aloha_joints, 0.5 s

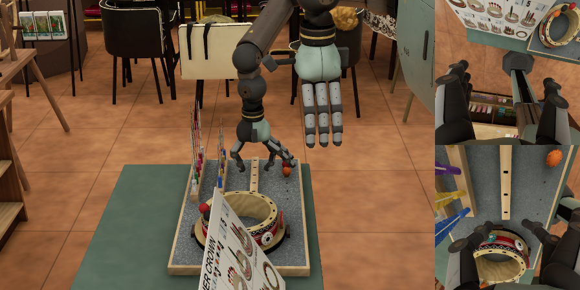R joints 87 50 -115 108 -65 -9 -32, 457 -271 902, -1 0 -100, -100 4 1, 50, tips 0 -35 145, 23 103 129, 0 33 147, -23 102 129. L joints 151 44 -121 130 -75 41 -100, 387 214 1258, 0 0 -100, 0 -100 0, 126, tips 0 76 145, 23 -74 147, 0 -74 147, -23 -74 147. Torso joints 846. Base. Camera 588 1218 1727, -2 -89 -45, -100 5 -5
[2.631, 0.776, -2.110, 2.277, -1.307, 0.709, -1.746, 1.00, 0.000, 0.076, 0.145, 0.023, -0.074, 0.147, 0.000, -0.074, 0.147, -0.023, -0.074, 0.147, 1.525, 0.870, -2.003, 1.880, -1.132, -0.163, -0.556, 0.40, 0.000, -0.035, 0.145, 0.023, 0.103, 0.129, 0.000, 0.033, 0.147, -0.023, 0.102, 0.129, 0.846, 0.000, 0.000, 0.000]

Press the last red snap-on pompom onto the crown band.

[2.628, 0.775, -2.111, 2.278, -1.305, 0.704, -1.745, 1.00, 0.000, 0.076, 0.145, 0.023, -0.074, 0.147, 0.000, -0.074, 0.147, -0.023, -0.074, 0.147, 1.523, 1.192, -2.104, 2.011, -1.047, -0.246, -0.719, 0.40, 0.000, -0.035, 0.145, 0.023, 0.103, 0.129, 0.000, 0.033, 0.147, -0.023, 0.102, 0.129, 0.847, 0.000, 0.000, 0.000]
